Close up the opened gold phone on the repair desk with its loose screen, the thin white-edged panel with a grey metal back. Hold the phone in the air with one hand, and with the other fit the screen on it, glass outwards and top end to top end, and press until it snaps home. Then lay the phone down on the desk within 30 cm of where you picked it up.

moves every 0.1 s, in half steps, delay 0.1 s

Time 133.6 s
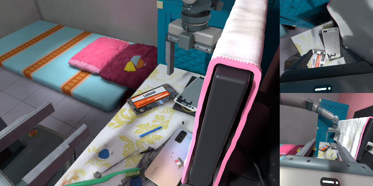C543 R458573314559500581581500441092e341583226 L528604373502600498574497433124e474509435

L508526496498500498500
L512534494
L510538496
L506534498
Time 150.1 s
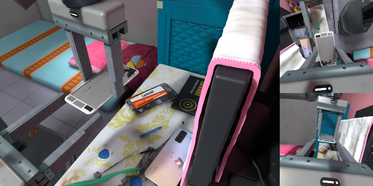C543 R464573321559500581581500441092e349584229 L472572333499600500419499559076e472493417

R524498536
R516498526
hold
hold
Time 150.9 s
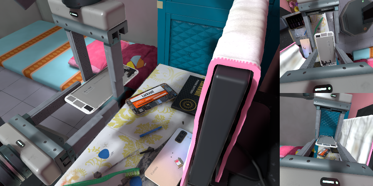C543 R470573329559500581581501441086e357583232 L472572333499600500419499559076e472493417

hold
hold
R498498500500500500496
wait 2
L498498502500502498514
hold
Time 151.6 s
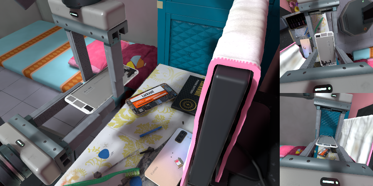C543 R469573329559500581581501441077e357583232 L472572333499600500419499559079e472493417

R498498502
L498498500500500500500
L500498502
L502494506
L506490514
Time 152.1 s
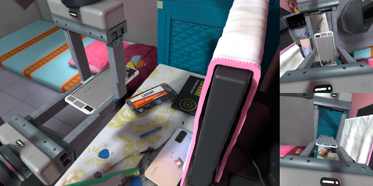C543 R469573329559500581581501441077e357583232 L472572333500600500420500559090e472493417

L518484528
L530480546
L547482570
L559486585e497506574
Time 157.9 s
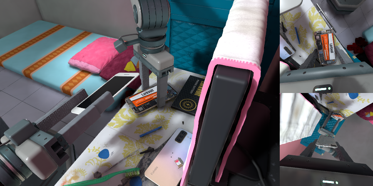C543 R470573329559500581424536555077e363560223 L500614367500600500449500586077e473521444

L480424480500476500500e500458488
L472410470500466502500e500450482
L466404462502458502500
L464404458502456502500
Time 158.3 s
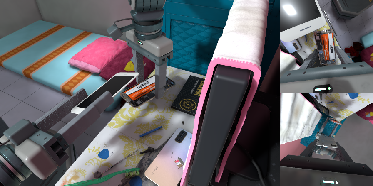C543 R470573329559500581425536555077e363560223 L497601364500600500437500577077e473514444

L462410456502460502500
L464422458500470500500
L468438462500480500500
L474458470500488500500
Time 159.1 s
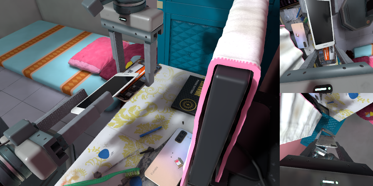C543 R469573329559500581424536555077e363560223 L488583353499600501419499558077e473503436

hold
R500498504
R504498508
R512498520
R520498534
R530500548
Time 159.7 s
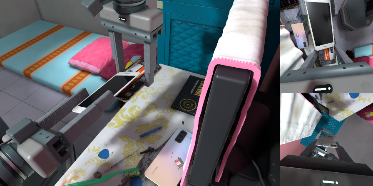C543 R470573330559500581425536555077e364561224 L488583353499600500419499558077e473503436

R539500558
R543502564
R543502564502500502500
R539504554506500508500
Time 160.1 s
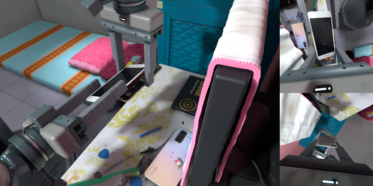C543 R477574339558500581424536554077e373563230 L488583353499600500419499558077e473503436

R530506544512500514500
R520510528516502522500
R512512516520502530500
R506512508522500530500 L496496498
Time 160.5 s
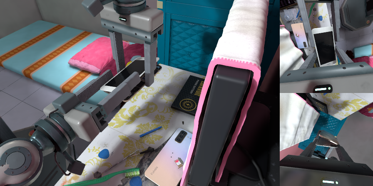C543 R483575347558500581422528556077e380565236 L488583353499600500419499558077e473503436

R504512504520500528500
R502510500518500524500
R500506500514500518500
R498504500510500512500
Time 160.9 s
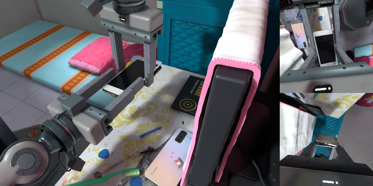C543 R484578348559500581419507559077e381566238 L488583353499600500419499558077e473503435

R498502500506500508500
hold
hold
hold
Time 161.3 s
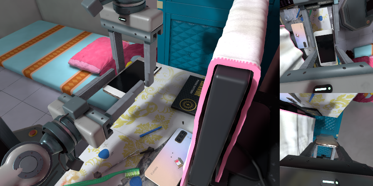C543 R484578348559500581419499559077e381566238 L488583353499600501419499558077e473503435

hold
R498500500
hold
R498500500500500500525
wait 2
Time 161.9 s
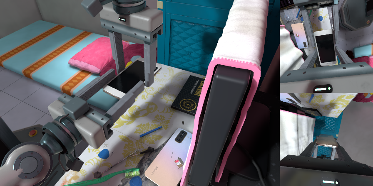C543 R484579347559500581419499559086e381566238 L488583353499600500419499558077e473503435

hold
R498498500498500498500
R498498500488500482500
R498500502474500464500
R498504504453500436500
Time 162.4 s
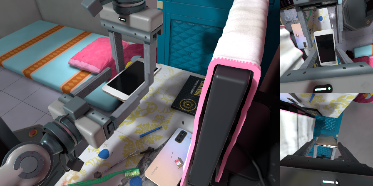C543 R484579348559500581419502559102e381566238 L488583353499600500419499558077e473503435

R500506504437500415500
R502506506427500399500
R502506506423500393500
R502508506423500393500
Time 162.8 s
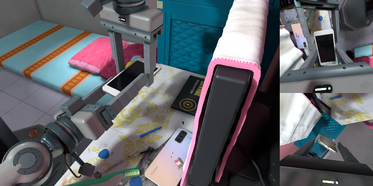C543 R485580348559500581432554549102e380569239 L488583353499600500419499558077e473503435

R502508504427500399500
R500506504439500417500
R500504502453500434460
R498500502470500456460
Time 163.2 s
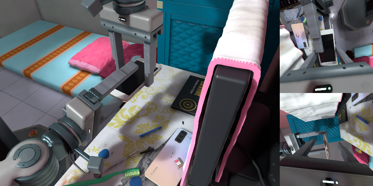C543 R485581349559500581478596515102e380574241 L488583353499600500419499558077e473503435

R498500502482500474460
R498498500492500488460
R498498500498500494460
R498498500500500498474
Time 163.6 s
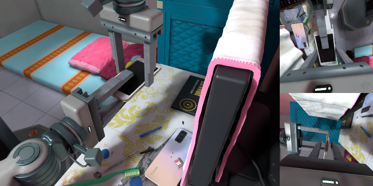C543 R485582349559500581498600501026e379576242 L488583353499600500419499558077e473503435

hold
hold
hold
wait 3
R498496500500500500537
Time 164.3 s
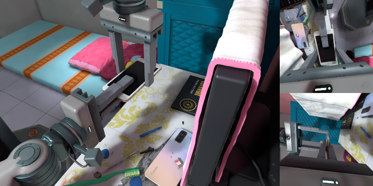C543 R486582349559500581499600501007e379577243 L488583353499600500419499558077e473503435

hold
hold
R496498500
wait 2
R494498494 L502496508
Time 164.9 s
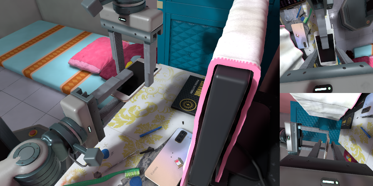C543 R485582349559500581499600501044e379576242 L488583353499600500419499558077e473503435

R488498486 L508498514e498496508
R478498472 L516500526
R468498458 L522506532
R457498444 L524524534500498500500
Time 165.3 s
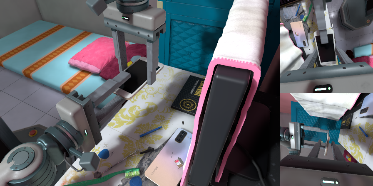C543 R483582347559500581499600501044e377576241 L490584356499600500419499559077e473503437

R451498437 L524546528500496500500
R453496440 L518572516500494498500
R461496448 L512590502500494498500e510550486
R472498464 L504598494500494498500e510550480
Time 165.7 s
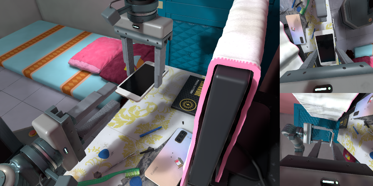C543 R476582336559500581499600500044e368576234 L494592360499600500418499557077e473507440

R482498478500500500500 L500596490500494498500e510548474
R490498490 L498582492
L498566496
L500548498
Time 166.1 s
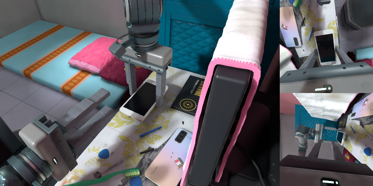C543 R473582333559500581499600500044e363575231 L495609358500600501416499554077e474515437

L498536500
L498524500
L498514500
L498506500
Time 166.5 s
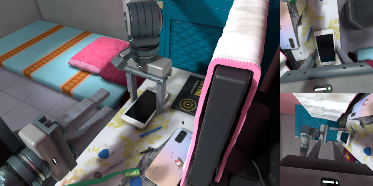C543 R473582333559500581499600500044e363575231 L495615358500600500416500554077e475520436

hold
L498500500
L498500500500498500500
hold
hold
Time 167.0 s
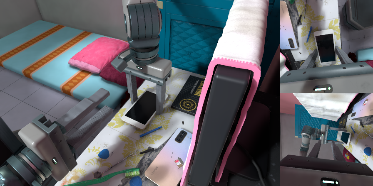C543 R473582333559500581499600500044e363576231 L495616358500600500416500554077e475521436

hold
L498496500500500500500
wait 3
L498498500500500500512
hold
hold
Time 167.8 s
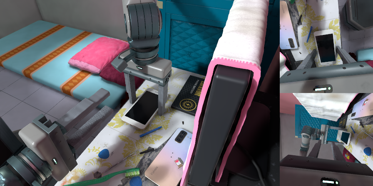C543 R473582333559500581499600500044e363576231 L495616358500600500415500553089e475521436

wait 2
L498492502
L496484502
L494468502
L492448504
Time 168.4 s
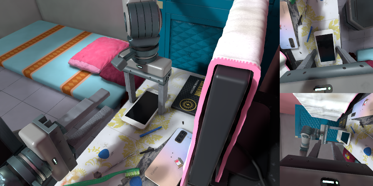C543 R473582333559500581499600500044e363576231 L495615358500600500415500553089e475520436

L488426506
L482412508
L478412510e492450516
L480420508e492454512
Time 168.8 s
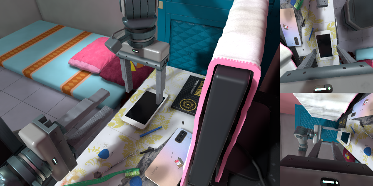C543 R473582333559500581499600500044e363576231 L493603359500600500415500553089e474515439

L484438506
L488458506
L492478504
R498498500
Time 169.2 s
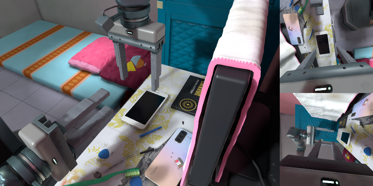C543 R473582333559500581499600500044e363576231 L490593360500600500415500553089e473509442

hold
hold
hold
hold
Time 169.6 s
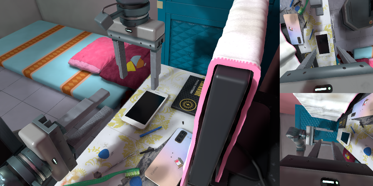C543 R473582333559500581499600500044e363576231 L490593360500600500415500553089e473508442

L498498500
hold
hold
hold
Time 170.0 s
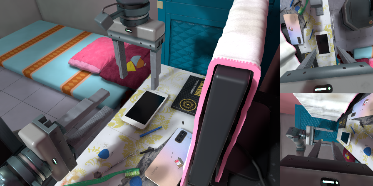C543 R473582333559500581499600500044e363576231 L490593360500600500415500553089e473508442

hold
hold
hold
hold
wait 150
done
